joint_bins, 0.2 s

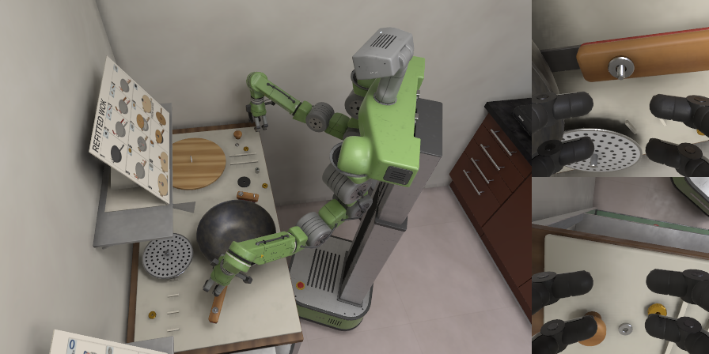R joints 12 -6 88 27 56 -141 -84, 520 -291 101, -2 1 -100, -61 79 2, 35, tips 18 -25 131, 18 25 130, -18 25 131, -18 -25 130. L joints 51 -23 82 59 67 -131 -90, 423 488 120, 39 -3 -92, 6 100 0, 37, tips 18 27 130, 18 -26 131, -18 -27 131, -18 27 131. Torso joints 679. Base. Camera 133 952 1327, 16 -61 -78, -96 -29 2

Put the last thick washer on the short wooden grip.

126 142 127 106 129 137 173 69 128 128 128 128 128 128 128 128 128 128 128 128 128 128 128 128 128 128 128 74 128 128 128 128 128 128 128 128 128 128 128 128 128 128 128 128
